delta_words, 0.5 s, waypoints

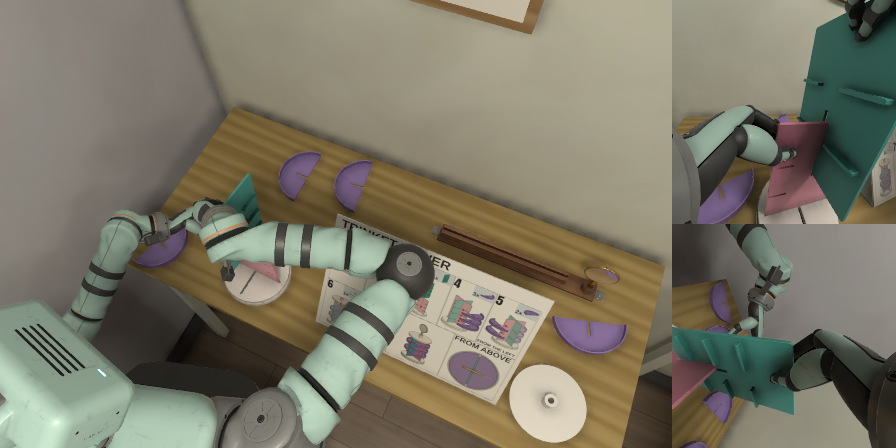R -276 886 486, 21 81 54, -90 -6 44, 0, tips 12 33 105, 20 44 106, 3 44 104. L -322 1028 511, 77 57 -29, -41 8 -91, 0, tips 13 -35 104, 20 -46 105, 4 -46 105. Base. Camera 1222, -6 89 45, 100 6 0

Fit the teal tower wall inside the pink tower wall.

R left 2 down 11 near 1 tipaway 0t506530484i496483492m501488493 L right 0t504470484i497514494m500514492 B500500500
